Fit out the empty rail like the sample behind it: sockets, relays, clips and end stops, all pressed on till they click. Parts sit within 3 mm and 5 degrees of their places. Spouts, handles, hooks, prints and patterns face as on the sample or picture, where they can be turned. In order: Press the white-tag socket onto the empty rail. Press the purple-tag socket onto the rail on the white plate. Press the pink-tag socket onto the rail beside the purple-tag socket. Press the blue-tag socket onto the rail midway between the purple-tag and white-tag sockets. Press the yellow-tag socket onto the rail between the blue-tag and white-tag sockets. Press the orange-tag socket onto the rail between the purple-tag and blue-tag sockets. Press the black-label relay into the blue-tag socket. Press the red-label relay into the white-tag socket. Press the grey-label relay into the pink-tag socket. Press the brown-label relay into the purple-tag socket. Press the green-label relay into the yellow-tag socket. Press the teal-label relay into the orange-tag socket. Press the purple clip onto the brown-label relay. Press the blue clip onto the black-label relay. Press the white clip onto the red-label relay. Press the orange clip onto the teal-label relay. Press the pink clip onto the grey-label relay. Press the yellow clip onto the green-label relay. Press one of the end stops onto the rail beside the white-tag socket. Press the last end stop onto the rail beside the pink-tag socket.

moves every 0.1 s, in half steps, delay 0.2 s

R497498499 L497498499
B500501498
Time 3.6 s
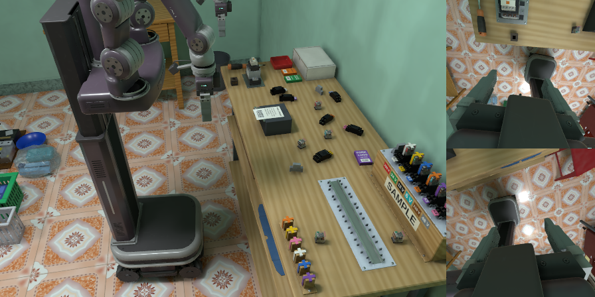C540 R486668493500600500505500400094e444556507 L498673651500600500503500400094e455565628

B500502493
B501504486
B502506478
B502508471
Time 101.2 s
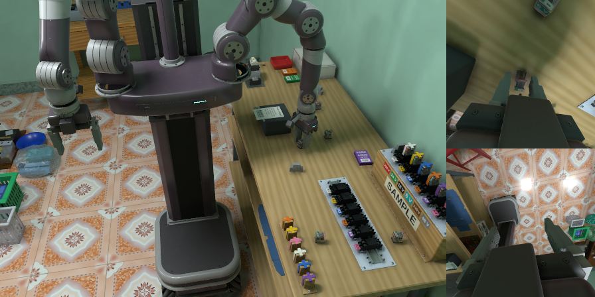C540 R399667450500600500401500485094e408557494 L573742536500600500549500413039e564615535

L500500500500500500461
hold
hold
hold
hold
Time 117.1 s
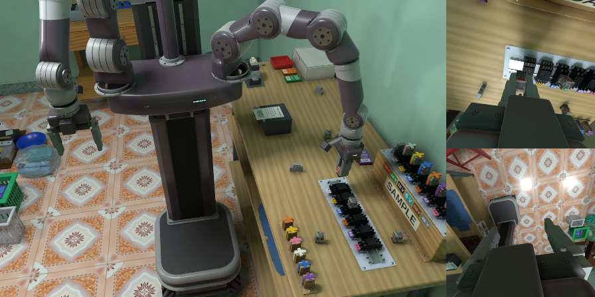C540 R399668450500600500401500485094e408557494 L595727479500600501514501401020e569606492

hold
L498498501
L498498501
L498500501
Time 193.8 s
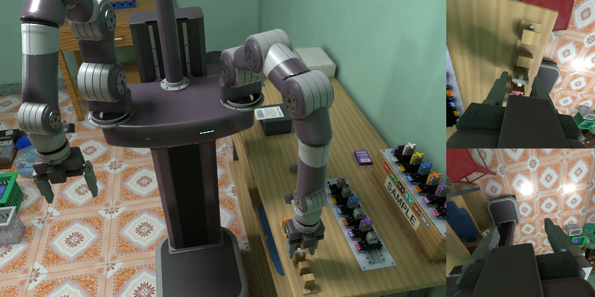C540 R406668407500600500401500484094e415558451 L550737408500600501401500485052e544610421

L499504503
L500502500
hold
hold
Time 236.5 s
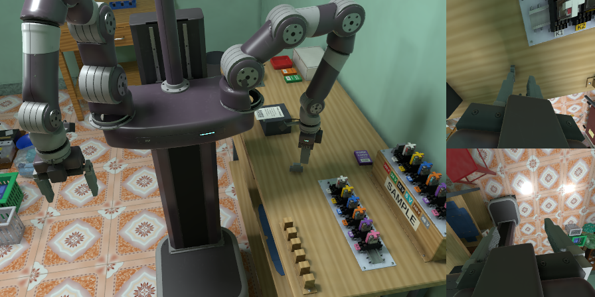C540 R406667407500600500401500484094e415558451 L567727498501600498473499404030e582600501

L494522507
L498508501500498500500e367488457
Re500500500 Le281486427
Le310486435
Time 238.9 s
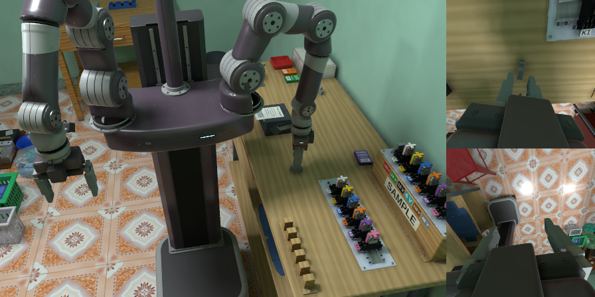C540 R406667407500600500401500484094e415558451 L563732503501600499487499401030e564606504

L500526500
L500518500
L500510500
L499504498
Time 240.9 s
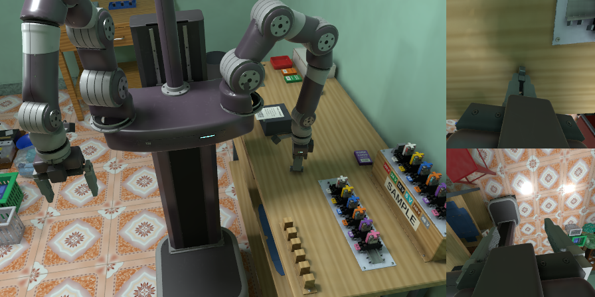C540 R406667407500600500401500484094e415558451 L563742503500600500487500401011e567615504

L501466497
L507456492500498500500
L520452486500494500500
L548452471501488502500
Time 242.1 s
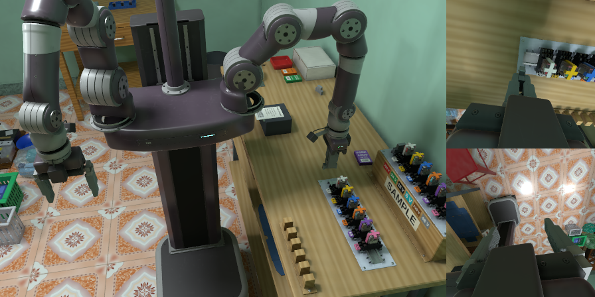C540 R407667407500600500401500484094e415558451 L588726488500600500508500400011e580598488

L516540492
L507544497
L500536500500498500500
L498518501
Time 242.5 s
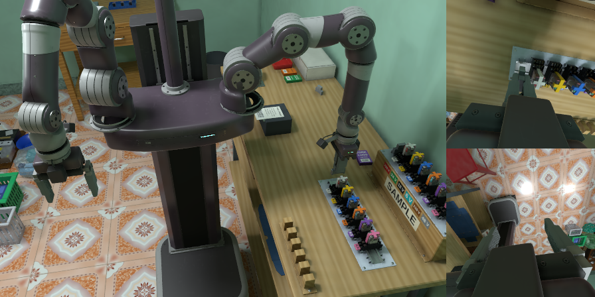C540 R406667407500600500401500484094e415558451 L595730484500600500514500401011e585603485

hold
hold
hold
hold
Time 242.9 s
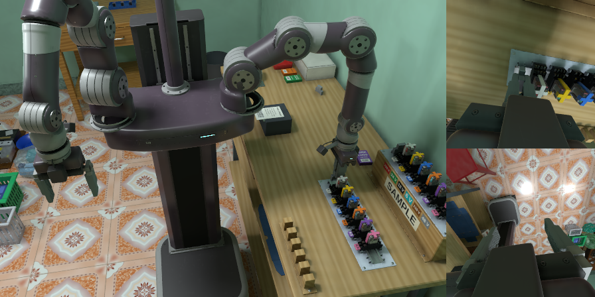C540 R406667407500600500401500484094e415558451 L595735484500600500515500401011e586608485

L498498501
hold
L499496503
hold
L498498501
hold
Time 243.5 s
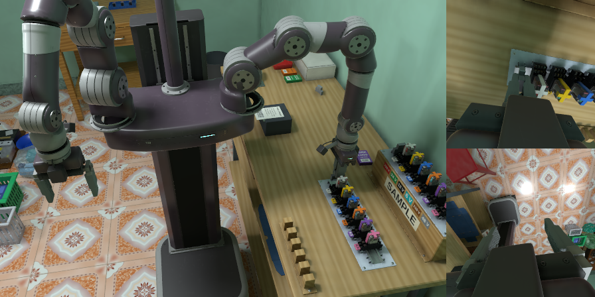C540 R406667407500600500401500484094e415558451 L595735484500600500515500401011e586607485

L496500500
L491502500
L491504500
L493504499
L496508500
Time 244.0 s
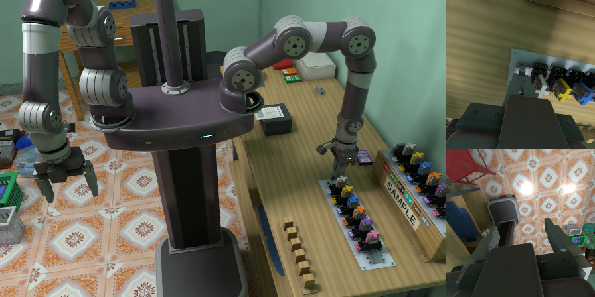C540 R406667407500600500401500484094e415558451 L595735484500600500515500401011e585608485

L497514499
L497516499
L500512500
L501508502
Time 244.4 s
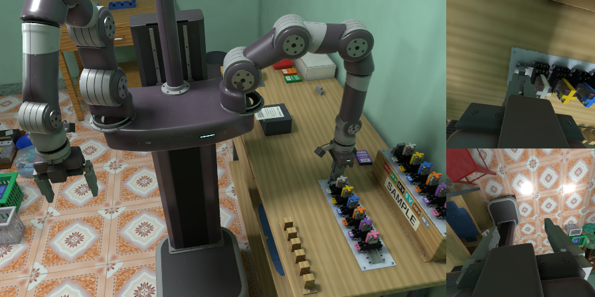C540 R406667407500600500401500484094e415558451 L593738484500600500515500401011e585610485

L501506502
L501504502
L498506501
hold
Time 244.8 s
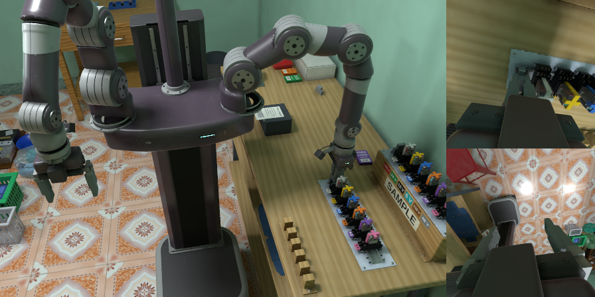C540 R406667407500600500401500484094e415558451 L594740484500600500515500401011e585613485

hold
hold
L497506499
L498510501
L498516501
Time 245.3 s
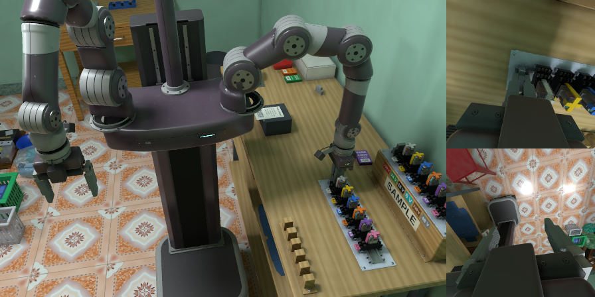C540 R406668407500600500401500484094e415558451 L594741484500600500515500401011e585613485

L498522501
L498526501
L498528501
L498528501500500500500
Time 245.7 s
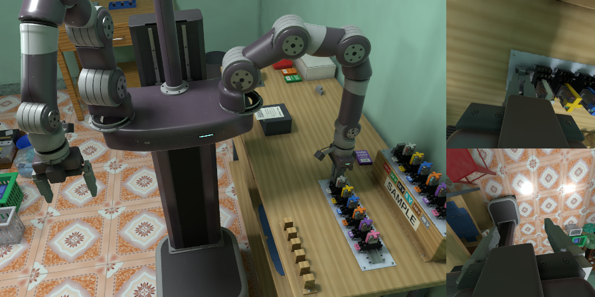C540 R406668407500600500401500484094e415558451 L594741484500600500515500401011e585614485

hold
L498518501
L498508501
L498502501
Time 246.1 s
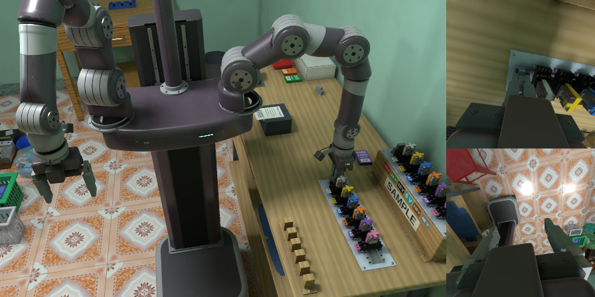C540 R405668407500600500401500484094e415558451 L594741484501600500515500401011e585614485

L496496502
hold
hold
hold
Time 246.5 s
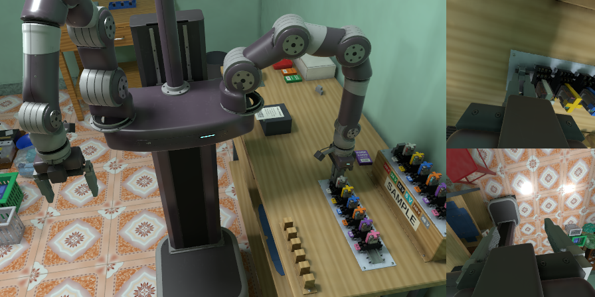C540 R406668407500600500401500484094e415558451 L594741484501600500515500401011e584614485

L497498499500500500510
L497498499500500500509
hold
hold
hold
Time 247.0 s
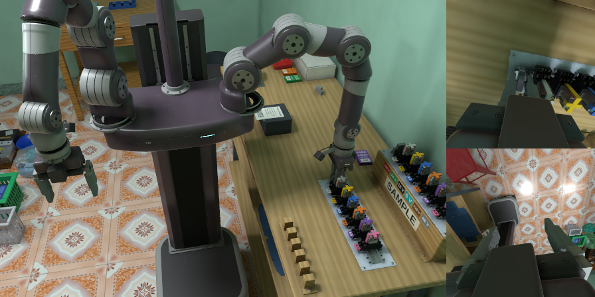C540 R406667407500600500401500484094e415558451 L594741484501600500515500401020e584614485

hold
hold
hold
L497500499
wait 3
L498484501
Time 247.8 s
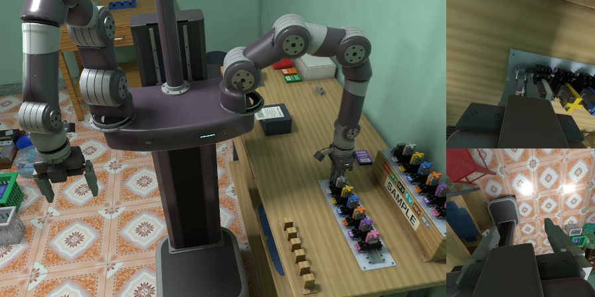C540 R406667407500600500401500484094e415558451 L594741484500600500515500401020e584614485

L498466501
L498444501
L496430502
L497430504502498499500e482438500
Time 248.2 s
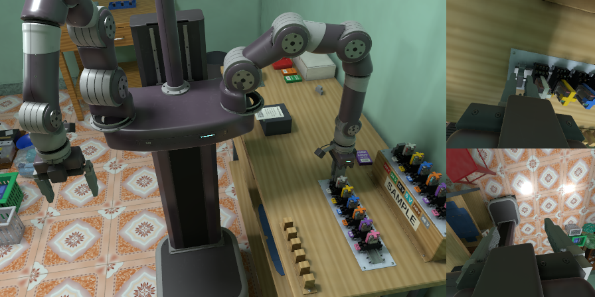C540 R406667407500600500401500484094e415558451 L594736484501600500515500401020e584610485

L500442509502492499500
L509460529501476502500
L523476549501458502510
L534492568500442500500
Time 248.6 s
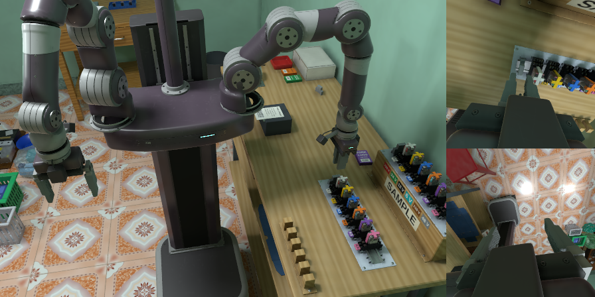C540 R406668407500600500401500484094e415558451 L594723485502600500519500402020e580597485

L538502580500430500500
L542508584500426500500
L541510582500426500500
L541510582500426500500
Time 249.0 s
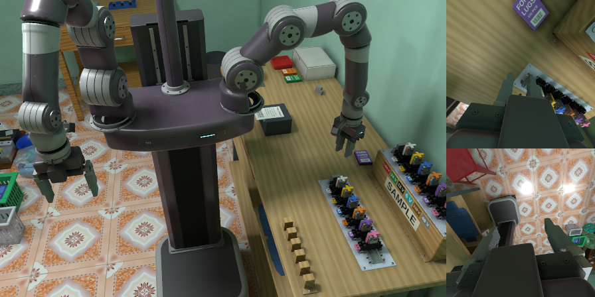C540 R406667407500600500401500484094e415558451 L602722500501600500560500420030e580597495

L539510583502426499500
L540510585502426499500
L542510584502426499500
L541510582502426499500
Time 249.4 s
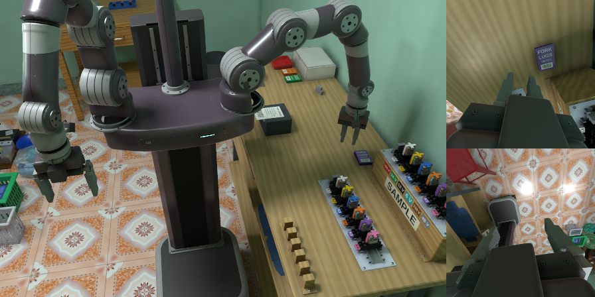C540 R406667407500600500401500484094e415558451 L611725518500600500593500464030e581603507

L540512580502428499500
L536514571501436497500
L530516559501446497500
L522516541502460499500
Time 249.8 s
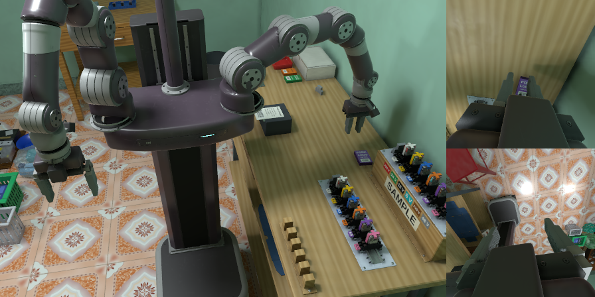C540 R406667407500600500401500484094e415558451 L620727533500600500599500511030e582613517

L512516525502476499500
L505510511501490497500
hold
L499498498500500500500
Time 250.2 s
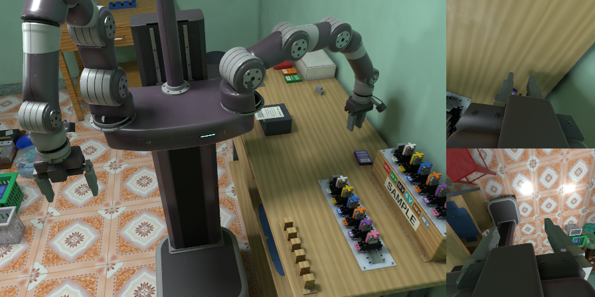C540 R406667407500600500401500484094e415558451 L625731544500600500591500541030e582622522

hold
hold
hold
hold
L499498498
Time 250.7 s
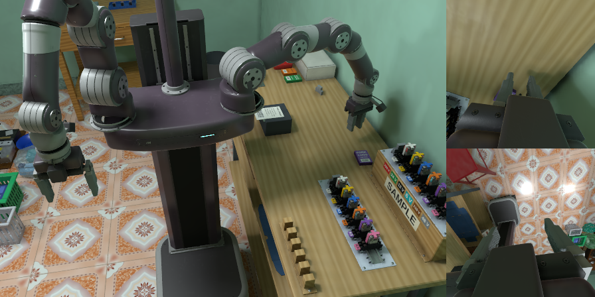C540 R406667407500600500401500484094e415558451 L625731544500600500591500542030e582623522

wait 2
L499498498 B498500500
B492500500
B482500500
B472500500
B462500500
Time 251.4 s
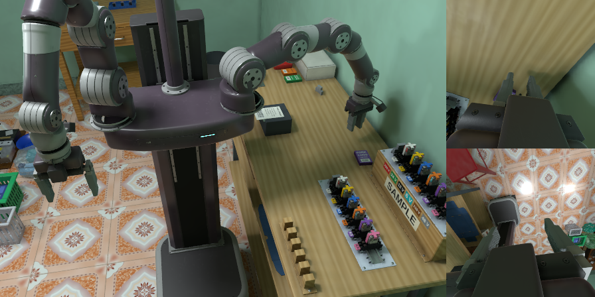C540 R406668408500600500401500484094e415558453 L625732544500600500591500542030e582623523

B454500500
B447500500
B442500500
B438500500
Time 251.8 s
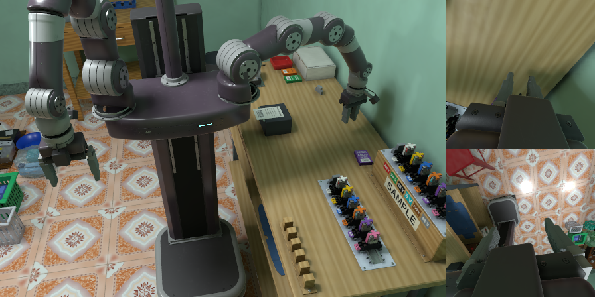C540 R404667423500600500401500484094e412558468 L623732560500600500591500542030e580623539

B436500500
B434500500
B434499500
B436499500
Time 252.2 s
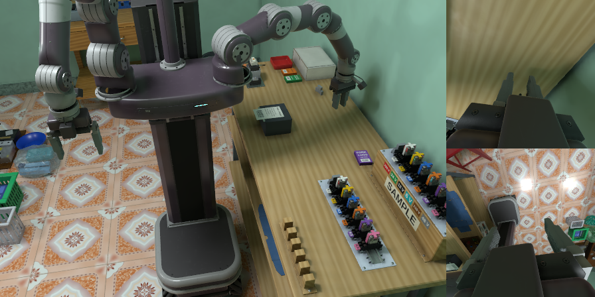C540 R400667449500600500401500484094e408558494 L619732586500600500591500542030e576623564

B440500500
B445500500
B451500500
B458500500
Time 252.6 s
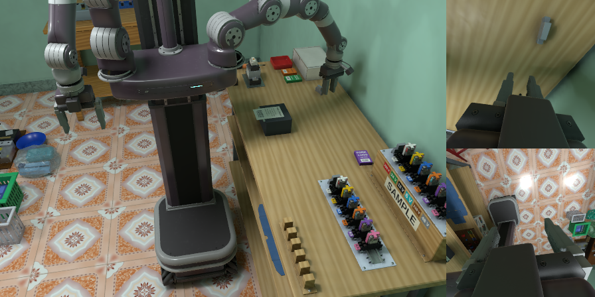C540 R395667478500600499401500484094e404558521 L614732614500600500591500542030e571623592

B467500500
B476500500
B486500500
hold
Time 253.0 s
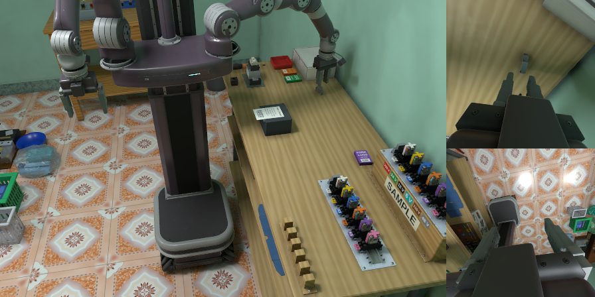C540 R392667496500600499401500484094e401558539 L611732632500600500591500542030e568623610

hold
hold
hold
hold
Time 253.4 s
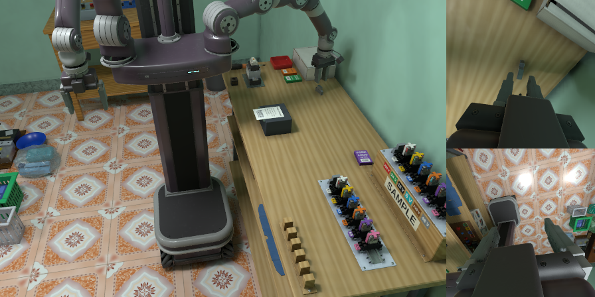C540 R392667499500600499401500484094e401558542 L611732635500600500591500542030e568623613

hold
hold
hold
L500506496
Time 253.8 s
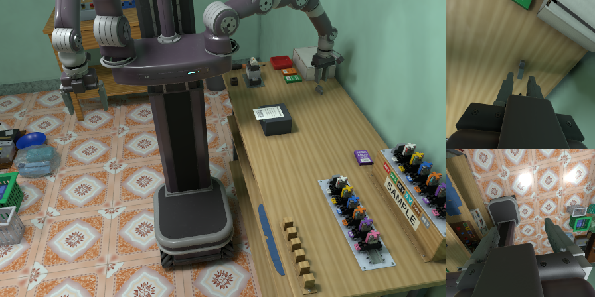C540 R392667499500600499401500484094e401558543 L611732635500600500591500542030e568623613

L500514496500502500500
L500522496
L498526496
L499528498
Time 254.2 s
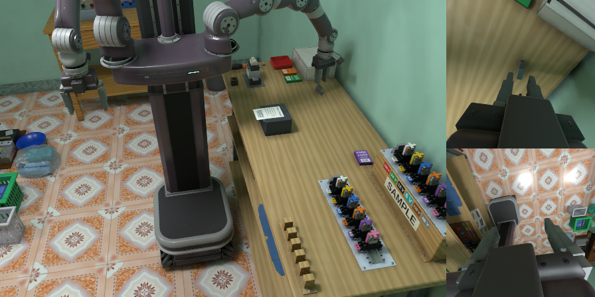C540 R392667499500600500401500484094e401558543 L611733635500600500591500542030e568624613

L499530498
L499524498
L497518499
L497510499
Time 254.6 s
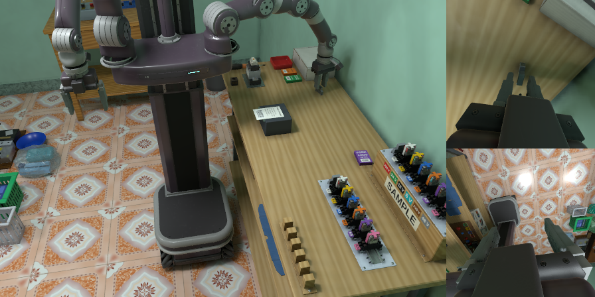C540 R392667499500600500401500484094e401558543 L611740634500600500591500541030e568631613

L497504499
L499500498
hold
hold
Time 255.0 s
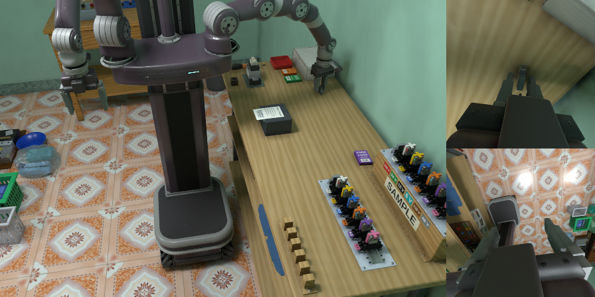C540 R392667499500600500401500484094e401558543 L611743634500600500591500541030e568634613

L500498500502500499470
hold
L497498499
hold
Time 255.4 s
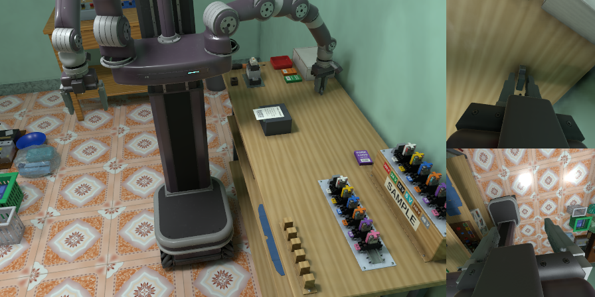C540 R392667499500600500401500484094e401558543 L611743634500600500591500541024e568634613

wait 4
L498498501
hold
hold
hold
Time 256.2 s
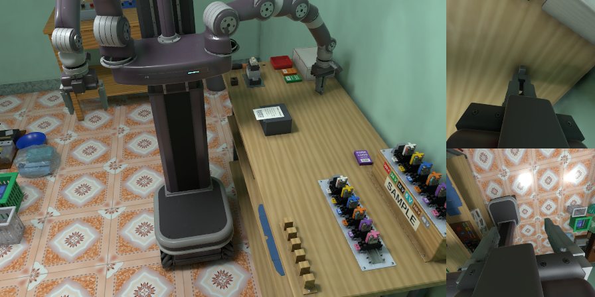C540 R392667499500600500401500484094e401558543 L611743634500600500591500541011e568634613

L499482498
L499464498
L497452493500504500500
L493448481498508501500
L487452449499522503500
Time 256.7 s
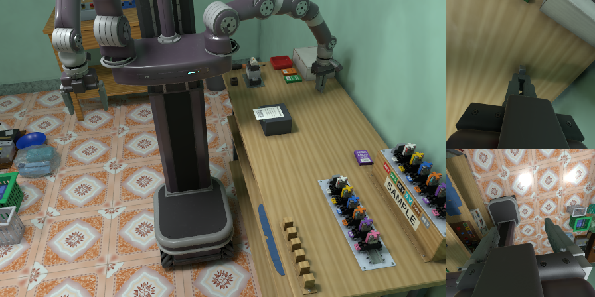C540 R392667499500600500401500484094e401558543 L611741634501600501591499541011e568630613

L483462417501536502500
L478472393500548500500
L477478381498554501500
L477480376499556503500
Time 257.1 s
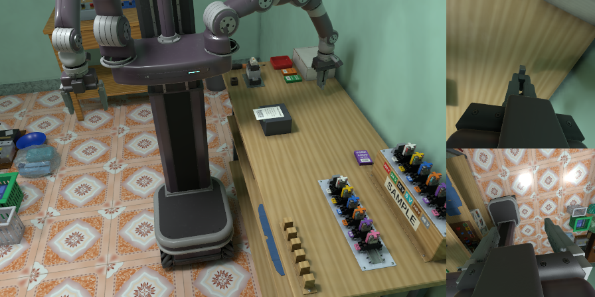C540 R392667499500600499401500484094e401558543 L609730625501600501597499526011e569617607

L477482376499556503500
L475484377498556501500
L475482377498556501500
L475482377498556501500
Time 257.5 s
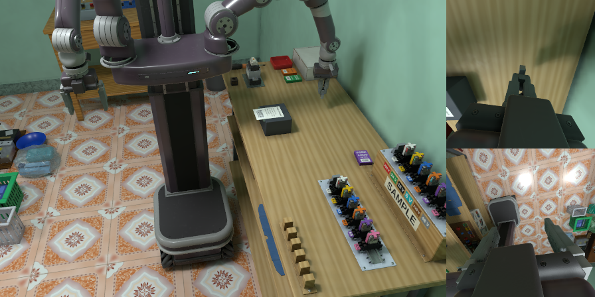C540 R392667499500600500401500484094e401558543 L604726599500600501599500486011e570607592

L475482377498556501500
L475482377498556501500
L475482377498556501500
L477482376498556501500
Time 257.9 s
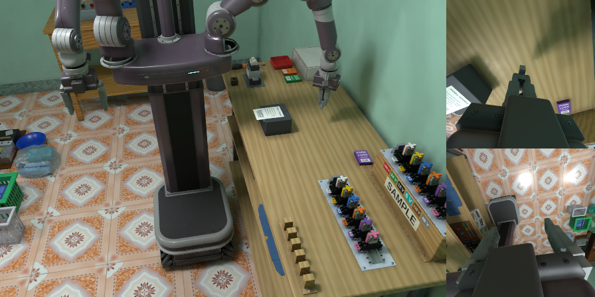C540 R392667499500600500401500484094e401558543 L599722573501600501585500447011e569601574

L475482377499556503500
L476482379498556501500
L477482381498554501500
L478486393498550501500
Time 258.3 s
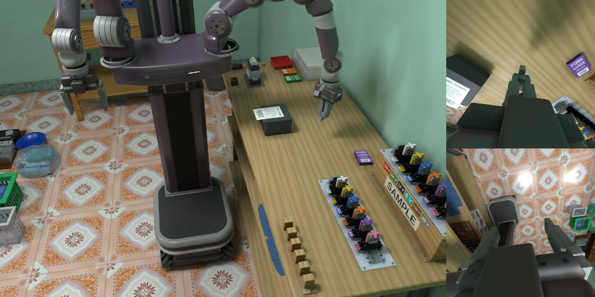C540 R392667498500600500401500484094e401558543 L594718547500600501556501417011e564598556

L482492411498542501500
L488502437498530501500
L492510460498518501500
L495508480498508501500
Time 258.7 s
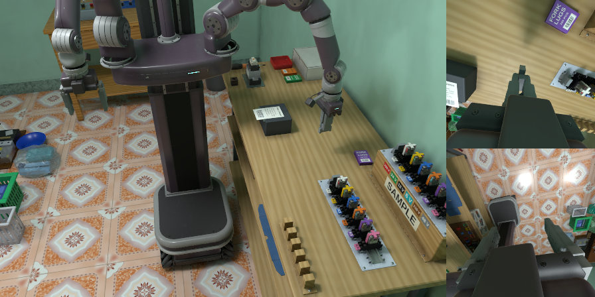C540 R392668498500600500401500484094e401558543 L590716527500600501527501404011e559598542

hold
hold
L499496503
hold
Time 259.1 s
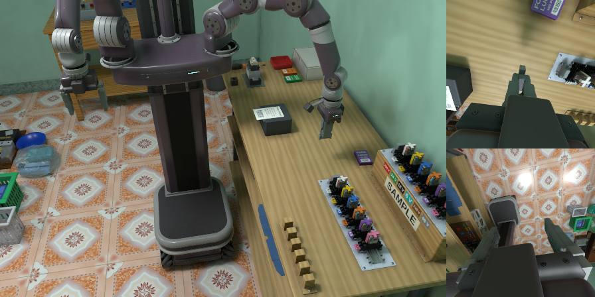C540 R392668498500600500401500484094e401558543 L589718519500600501515501401011e558600539

hold
L499498503
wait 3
B502500500
B508500500
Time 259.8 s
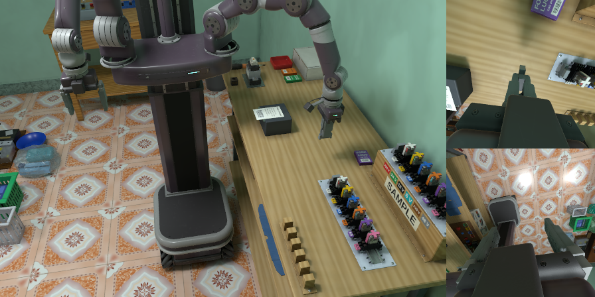C540 R392668498500600500401500484094e401558543 L589718519500600500515500401011e558600539

L498498501 B516500500
B525500500
B533500500
B540500500
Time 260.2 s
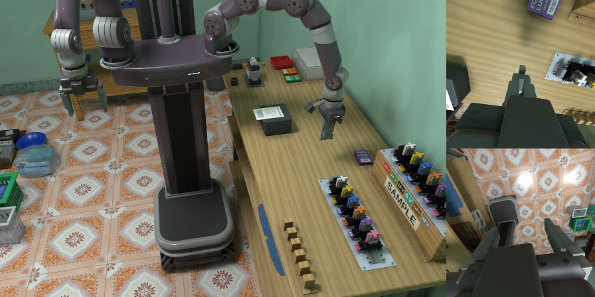C540 R392667495500600499401500484094e401558539 L589717516500600500515500401011e559600536

B547500499
B553500499
B558500500
B561500500
